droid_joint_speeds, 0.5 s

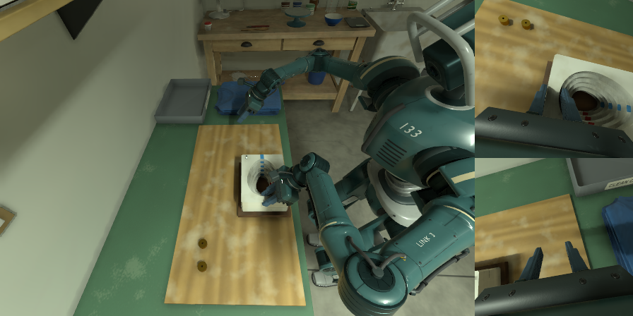R joints 68 63 -67 110 -122 72 47, 543 -297 133, 57 1 -82, 1 -100 -1, 44. L joints 92 34 -103 124 -131 82 97, 454 92 101, 57 0 -82, 0 -100 0, 28. Torso joints 428. Base. Camera 516 463 749, 4 -64 -76, -100 -2 -4

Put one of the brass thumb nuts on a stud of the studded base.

[0.00, 0.00, 0.00, 0.00, 0.00, 0.00, 0.00, 0.60, 0.02, 0.01, 0.02, 0.01, 0.04, 0.01, -0.02, 0.66, 0.000, 0.000, 0.000, 0.000]
